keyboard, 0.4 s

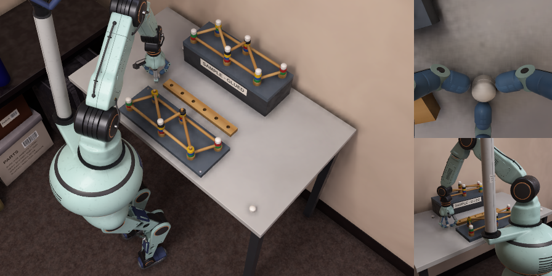R -229 1567 1366, -1 100 0, -5 0 100, 29, tips 0 -22 132, 20 11 133, -19 11 133. Base. Camera 1576, 0 83 55, 100 1 0

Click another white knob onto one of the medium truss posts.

> f6 w1 x23 thumb 0 2 -3 index -6 -3 -4 middle 6 -4 -4
